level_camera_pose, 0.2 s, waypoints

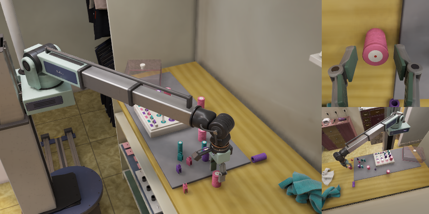R 186 932 892, 0 100 0, -37 0 93, 53. Base. Camera 1854, -2 57 82, 100 3 0
R547733473500600500463500593053 B500500500

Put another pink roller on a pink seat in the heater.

R547736473 B500499500
